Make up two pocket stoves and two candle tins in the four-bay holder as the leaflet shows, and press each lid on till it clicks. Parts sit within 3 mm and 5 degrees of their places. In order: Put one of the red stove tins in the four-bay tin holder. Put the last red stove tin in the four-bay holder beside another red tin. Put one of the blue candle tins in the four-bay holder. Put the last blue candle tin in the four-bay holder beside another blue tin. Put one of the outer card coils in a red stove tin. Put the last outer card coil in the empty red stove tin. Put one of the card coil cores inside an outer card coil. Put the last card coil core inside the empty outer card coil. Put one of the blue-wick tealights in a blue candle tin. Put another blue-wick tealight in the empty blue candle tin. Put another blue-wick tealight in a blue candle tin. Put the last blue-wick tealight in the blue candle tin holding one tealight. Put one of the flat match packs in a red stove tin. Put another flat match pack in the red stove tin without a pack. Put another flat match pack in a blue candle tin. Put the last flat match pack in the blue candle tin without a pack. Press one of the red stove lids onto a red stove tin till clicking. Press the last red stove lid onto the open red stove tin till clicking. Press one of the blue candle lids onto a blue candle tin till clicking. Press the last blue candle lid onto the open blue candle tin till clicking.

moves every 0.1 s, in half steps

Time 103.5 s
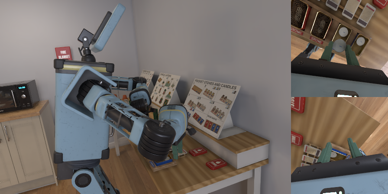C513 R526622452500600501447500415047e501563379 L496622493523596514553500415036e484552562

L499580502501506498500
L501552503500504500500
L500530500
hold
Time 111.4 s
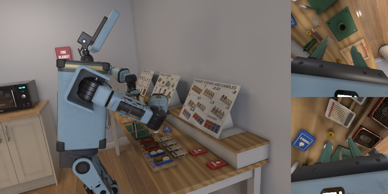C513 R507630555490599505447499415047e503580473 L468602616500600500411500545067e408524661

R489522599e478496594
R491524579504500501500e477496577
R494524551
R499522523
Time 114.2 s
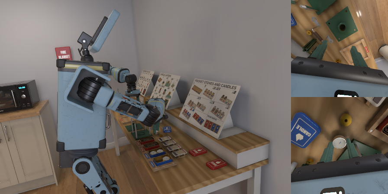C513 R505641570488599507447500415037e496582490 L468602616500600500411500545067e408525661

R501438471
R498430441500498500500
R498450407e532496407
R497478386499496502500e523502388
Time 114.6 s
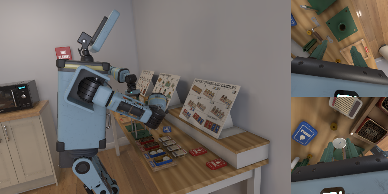C513 R505628555488599508448501414036e502580477 L468602616501600500411501545067e408525661

R495496377
R496500375497496501500
R494502374
R496502375499496502500
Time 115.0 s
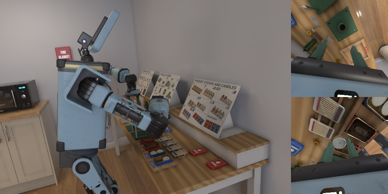C513 R505628528488599507450500413036e503581451 L468602616501600500411501545067e408525661

R496502375499496502500e480482378
R496500375500496500500e473472380
R496502375498496499500e466466382
R495502377
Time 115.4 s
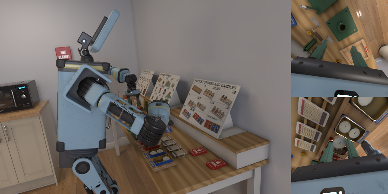C513 R505628501488599507453500412036e497576425 L468602616501600500411501545067e408524661

R495502377499496502500
R496502381
R496506396500496500500
R497510417
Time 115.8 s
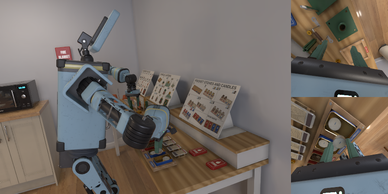C513 R504629480488599507455501411036e487565403 L468602616501600500411501545067e408525661

R499518449
R500522479
R499516496
hold
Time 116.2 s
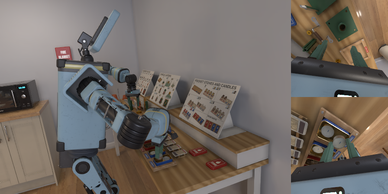C513 R504632473488599506455500410036e483563399 L468602616500600500411500545067e408525661

R500500500
hold
hold
R500506500499500502500
R499512502
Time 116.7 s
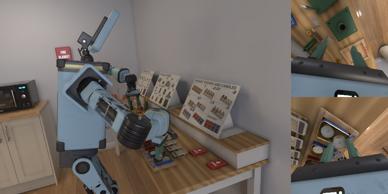C513 R504633473488599506455500410036e483563399 L468602616501600500411501545067e408525661

R497518501
R498520499
R500516500
R500508500500500500510
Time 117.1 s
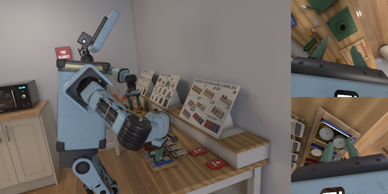C513 R504637473487599506455500410036e483565400 L468602616501600500411500545067e408525661

hold
hold
hold
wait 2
R504488506500496500500
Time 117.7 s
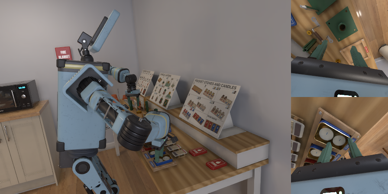C513 R504637473487599506456500410046e483565400 L468602616501600500411500545067e408525661

R510474514501490498507
R530472539500474494500
R547478563501458490500
R557486579501450490500e558524575
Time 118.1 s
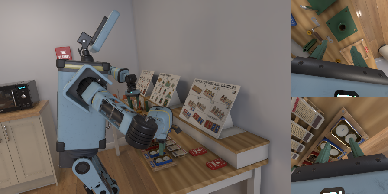C513 R510632481490599505473502404053e489568406 L468602616501600500411500545067e408525661

R560494582499448489500
R562500583499446489500
R558506582499448491500
R553510571499454491500
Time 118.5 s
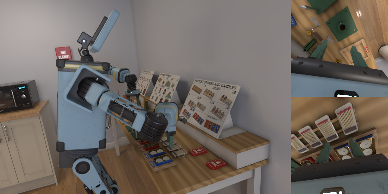C513 R524632501497600501516502401053e500572425 L468602616500600500411500545067e408524661

R542514558499462491500
R526518536498474493500
R513516517499486497500
R504510506501494498500
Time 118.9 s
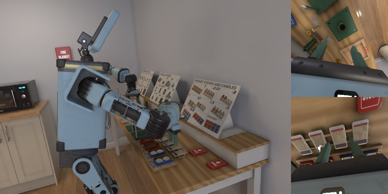C513 R529635508500600499533500406053e503574435 L468602616501600500411500545067e408524661

hold
R498502499500500500500
hold
R500504500
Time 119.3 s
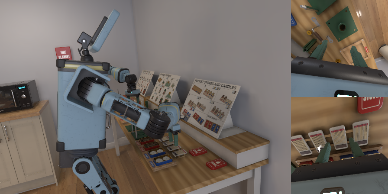C513 R529635508500600500533500406053e503574435 L468602616501600500411501545067e408524661

R500516500500502500500
R500530500500504500500
R498532499
R500524500500502500500
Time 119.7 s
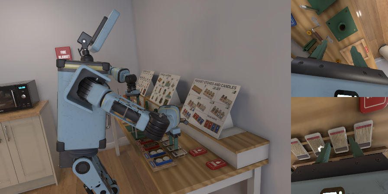C513 R528640508500600500532500405053e502576436 L468602616501600500411500545067e408524661

R500514500
R500508500
hold
hold
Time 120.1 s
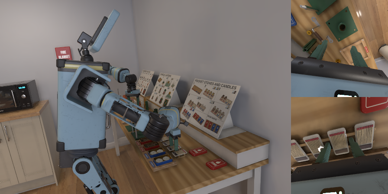C513 R529642508500600499531499405053e502577436 L468602616501600500411501545067e408524661

R500500500502500501487
hold
R500500500500500500500
hold
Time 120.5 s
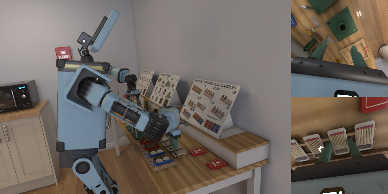C513 R529642508500600500531500405045e502577436 L468602616501600500411501545067e408524661

R500500500500500500494
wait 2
R497482501
R489464503
R459450510e509484492
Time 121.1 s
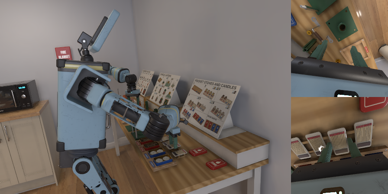C513 R528640508500600500531500405045e502576435 L468602616501600500411500545067e408524661

R424450520e506490496
R399464526
R390486530
R397506526
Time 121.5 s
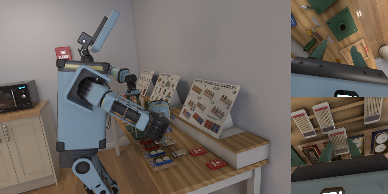C513 R508631513500600500531500405045e502577436 L468602616501600500411501545067e408525661

R417512522
R448518513
R473520506
R491512503
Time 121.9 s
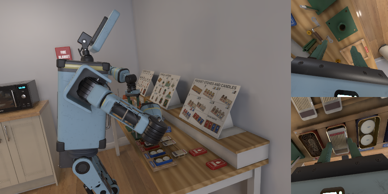C513 R495635516500600500531500405045e500582439 L468602616501600500411500545067e408525661

R497504501
hold
hold
R500506500
R500512500
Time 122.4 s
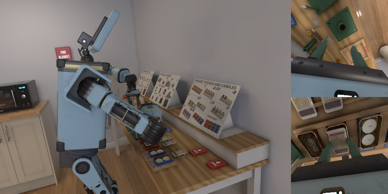C513 R495636516500600500531500405045e499582439 L468602616501600500411501545067e408525661

R500512500
R502508501501500498510
R502504501501500498509
R500500500500500500500
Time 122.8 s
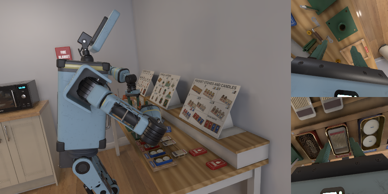C513 R495638516500600500531500405055e499583439 L468602616501600500411500545067e408525661

hold
hold
hold
R505486504
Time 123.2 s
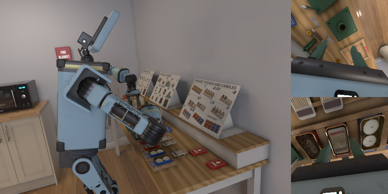C513 R495637516500600500531500405054e499583439 L468602616501600500411500545067e408525661

R513472512
R535468536
R556476560500498500500e527482559
R571486573e529480574
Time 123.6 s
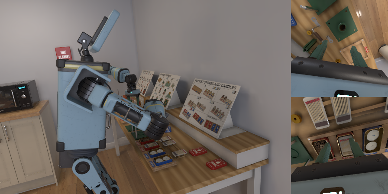C513 R502632523500600500532500405054e503580446 L468602616501600500411500545067e408525661

R574498576500498500500
R565508567500498500500
R552512554
R533518534501498498500
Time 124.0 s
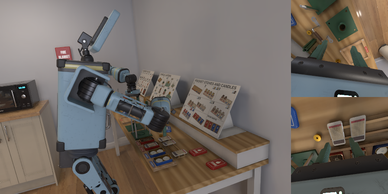C513 R516633539500600500533500406054e505578461 L468602616501600500411500545067e408525661

R518520516
hold
R502504501500500500500
hold
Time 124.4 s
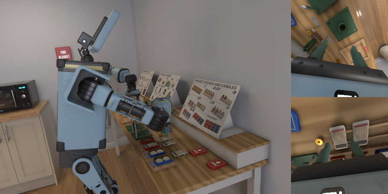C513 R518635540500600500533500406054e505578464 L468602616501600500411500545067e408525661

hold
R500516500500502500500
R500532500500504500500
R498534499500504500500
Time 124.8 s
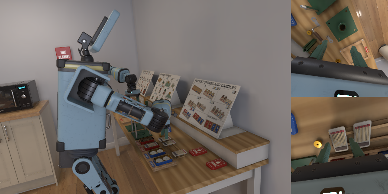C513 R518640540500600500532500405054e504580464 L468602616501600500411500545067e408525661

R498524499
R500514500
R500508500
hold
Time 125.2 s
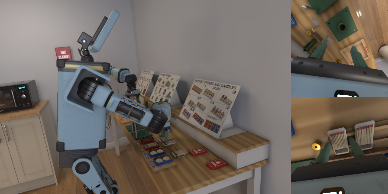C513 R518642540500600500531500405054e503581465 L468602616501600500411501545067e408525661

hold
R500500500500500500487
hold
hold
hold
